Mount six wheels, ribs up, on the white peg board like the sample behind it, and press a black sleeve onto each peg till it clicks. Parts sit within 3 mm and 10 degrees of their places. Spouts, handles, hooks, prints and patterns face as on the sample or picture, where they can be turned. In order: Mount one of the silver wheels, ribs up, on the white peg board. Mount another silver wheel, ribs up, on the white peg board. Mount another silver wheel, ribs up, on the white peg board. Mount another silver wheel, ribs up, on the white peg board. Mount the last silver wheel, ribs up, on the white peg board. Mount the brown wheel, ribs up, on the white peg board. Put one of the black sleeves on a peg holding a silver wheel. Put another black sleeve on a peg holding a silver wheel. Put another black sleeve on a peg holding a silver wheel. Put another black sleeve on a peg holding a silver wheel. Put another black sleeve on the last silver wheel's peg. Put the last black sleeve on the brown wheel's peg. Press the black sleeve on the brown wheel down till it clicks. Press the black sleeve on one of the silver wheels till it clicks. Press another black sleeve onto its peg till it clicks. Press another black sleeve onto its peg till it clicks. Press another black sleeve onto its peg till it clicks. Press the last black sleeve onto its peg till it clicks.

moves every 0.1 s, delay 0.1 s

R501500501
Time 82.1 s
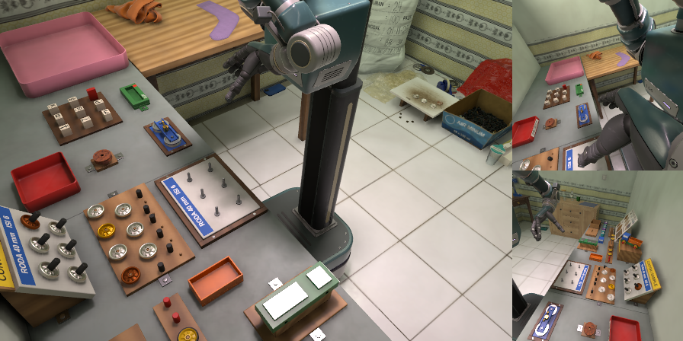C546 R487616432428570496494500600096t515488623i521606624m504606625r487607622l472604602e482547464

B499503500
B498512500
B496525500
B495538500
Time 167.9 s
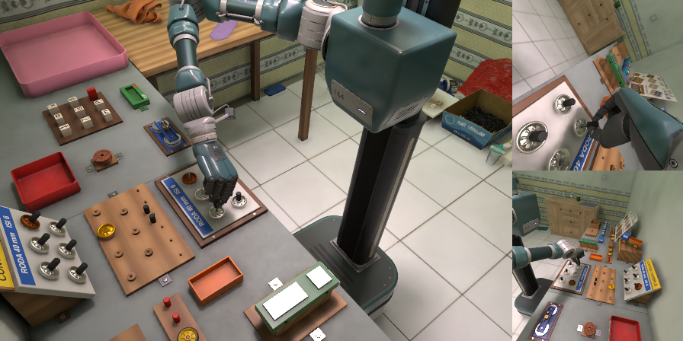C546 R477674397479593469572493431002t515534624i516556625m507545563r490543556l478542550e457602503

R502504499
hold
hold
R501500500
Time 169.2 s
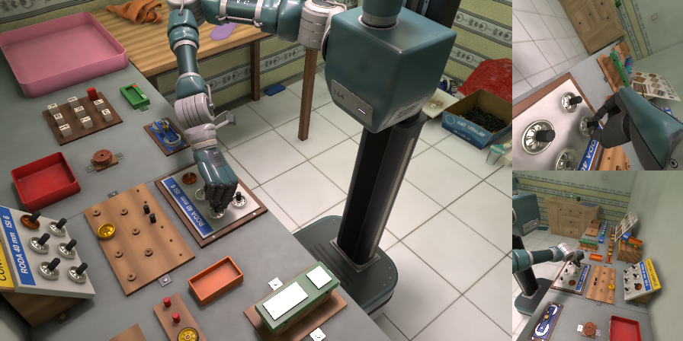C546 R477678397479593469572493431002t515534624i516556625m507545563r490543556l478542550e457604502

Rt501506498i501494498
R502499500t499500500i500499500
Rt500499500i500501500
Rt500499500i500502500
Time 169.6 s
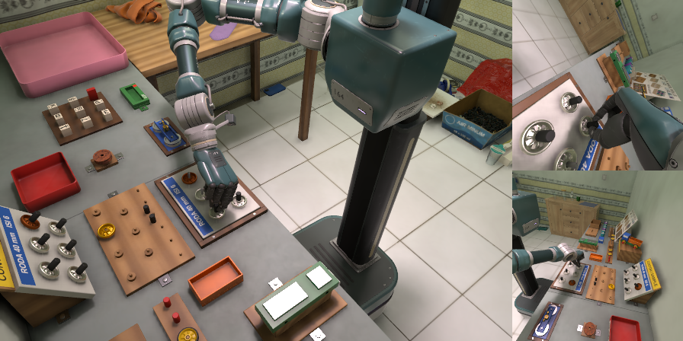C546 R477678397479593469572493431003t515533624i516556626m507545563r490543556l478542551e457604502

Rt501498500i500502500
R501499500t500497500i499503500
R501496500t500492500i499510500m500499504r500498504l500499503
R501492499t500490500i499513500
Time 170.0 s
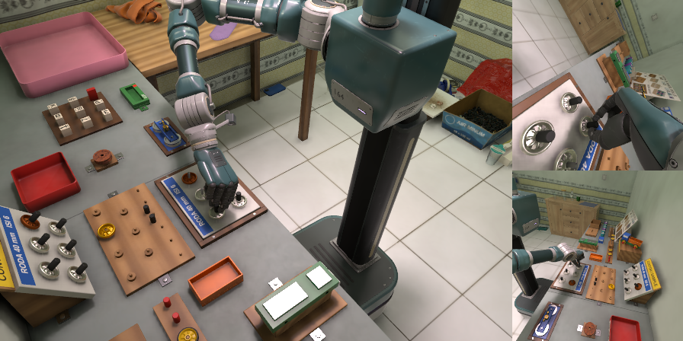C546 R477678397479593469572493431007t515530624i516559626m507545563r490543556l478542551e457604502

R502486499t500493500m500499507r500498507l501498506
R500481499500499501500t500497500r500500504l501499503
R492479499500496501500m499500506r500500504
R483480498500491500500m499500504l500500502
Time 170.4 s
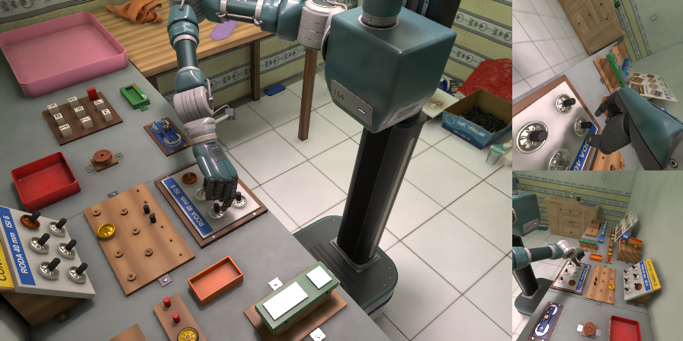C546 R477672397479593469572493431021t515522624i515571626m507544569r490541562l478540556e458602503

R469486496500488499500r500500502
R459494495500487499500m500500502r500500502
R453501494500487500500l500500502
R453505494500486500500r500499501
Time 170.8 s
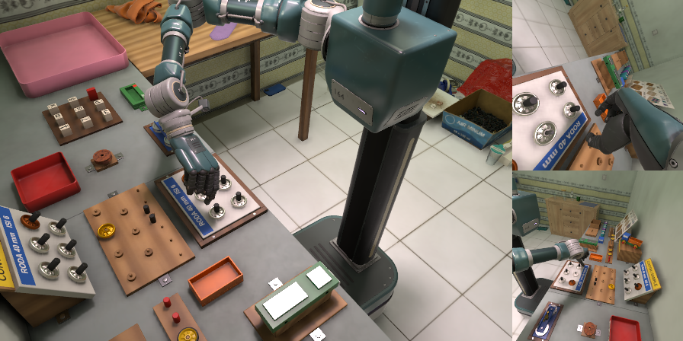C546 R465667396484593466581493442021t515521624i515572626m506544573r490541565l478540558e457606502

R453509494501486501500
R455512495501487501500
R464514496500488501500l501499500
R476515497500489501500
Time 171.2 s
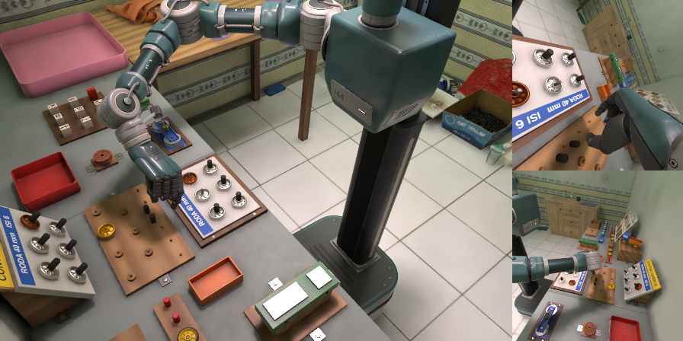C546 R446670393491593465591493459021t515521624i515572626m506544574r490540566l478540559e455611492

R489510499501493501500
R497503499
hold
hold
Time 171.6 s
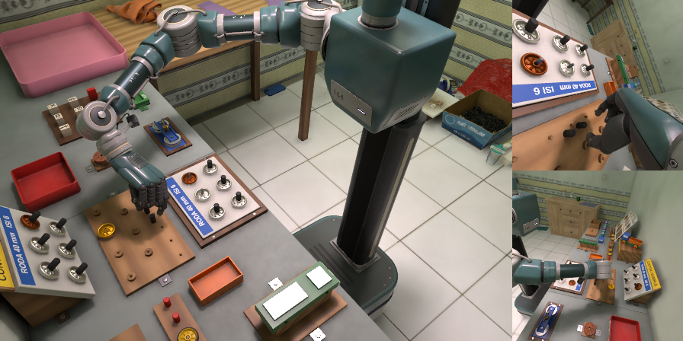C546 R439674392494593464595494469021t515521624i515572626m506544574r490540566l479539559e454614484

R501506500499500500500t500503500i500496500
R502513500t500505500i500494500
R502516501i500493500
R502514500500501500500t500504500i500493499
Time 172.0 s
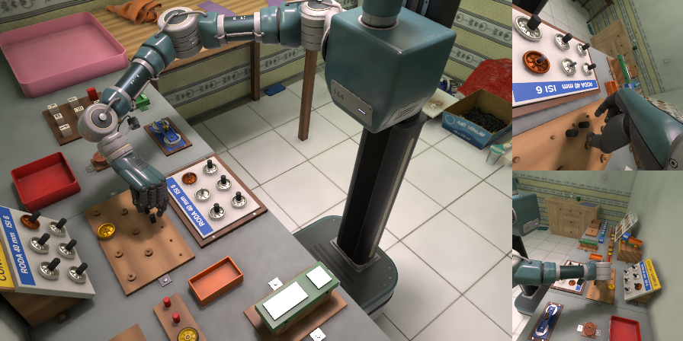C546 R439677393494593463595493469017t515524624i515569626m506544574r490540566l479539559e454616484

R502511500t500504500i500493499
R501507500t500504500i500494500
R501502500t500504500
Rt500504500i500496500
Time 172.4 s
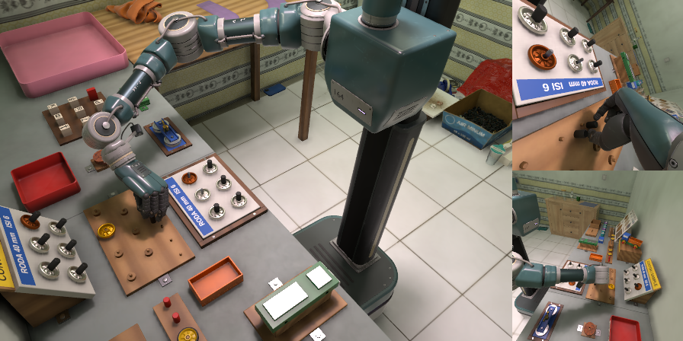C546 R439681393494593463595493468008t515529624i515561625m506544574r490540566l479539559e455618484

Rt500504500i501494500
R501500500t500505500i501494500
Rt500503499i500497499
Rt501508498i501493497m500500498r500500499l500501499
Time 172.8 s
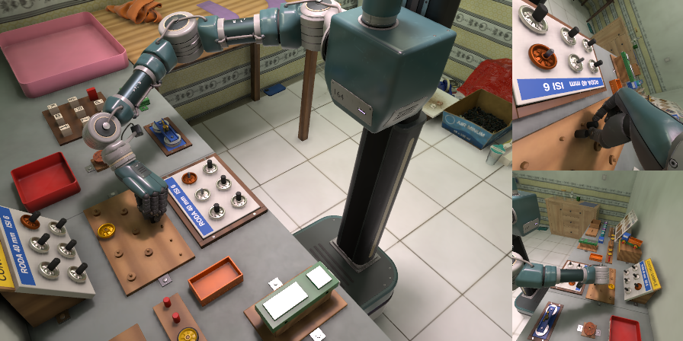C546 R439682393494593463595493468003t515532625i516557626m506544574r490540566l479539559e455618484

R501499500t502512496i502489495m500500497r500500497l501500497
R501496500t502513496i502488495m500500497l501500497
R501493500t502514496i502488496m500500497r500500497l501500497
R502489499m500500497r500500497l500500497
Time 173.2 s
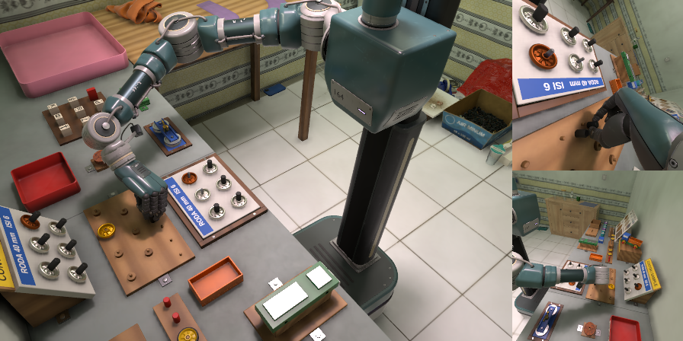C546 R439681393494593463595493468001t515533624i516555625m506544572r490540563l479539557e455618484

R503484500500501500500m500500497
R509478504500506500500i502487495m500500497r500500497l500500498
R518475510500513500500e503482533
R531478520500518500500m500500497r500501497l500501498e507481547
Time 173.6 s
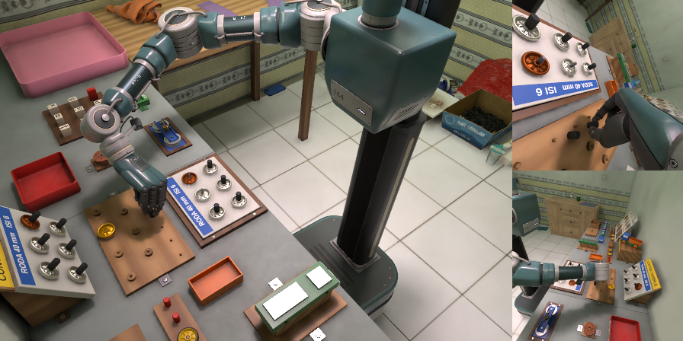C546 R440675393493593464594493465001t515534624i516556626m506544568r490540560l479539554e455615487

R542483527500520500500e512482555
R549491530500520500500m500500497
R550498529500520500500
R541505523500519499500m500501498r499501499l500501499
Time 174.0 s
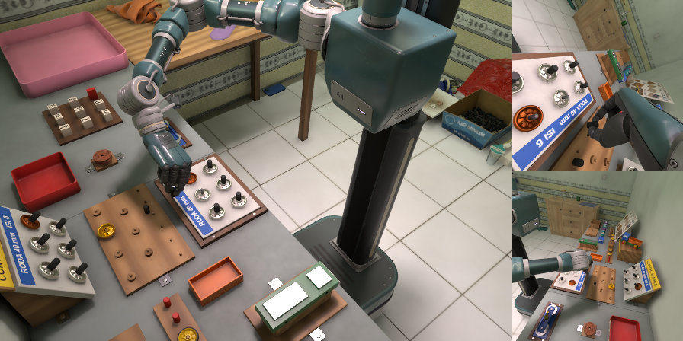C546 R455669403483593467581494441001t515533624i516555625m506544565r490540557l479540552e459607508

R530509516499517499500
R517507508500511499500
R508503502m500500499r500502499l500501499
hold
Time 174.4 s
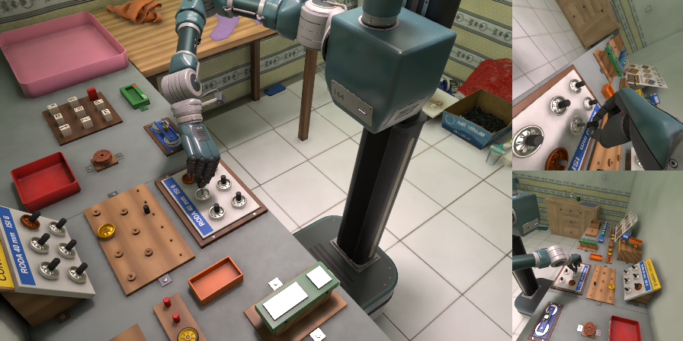C546 R467671411477593471565492425002t515533624i516555625m506545563r490541557l478541551e464605519

hold
R502503500
R502505500
R501506500
